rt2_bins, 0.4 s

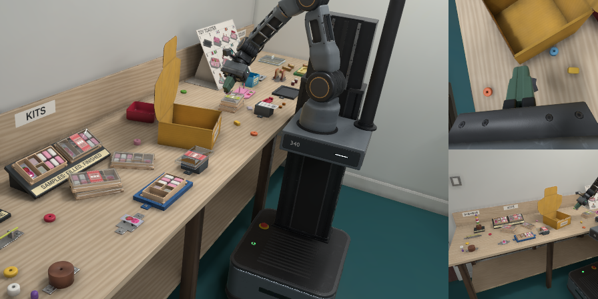R 105 -364 165, 70 -12 -71, -15 -99 1, 0. Base. Camera 1757 234 747, -85 -30 -43, -38 92 11

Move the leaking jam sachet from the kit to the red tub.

0 99 63 111 126 116 108 255 128 128 128
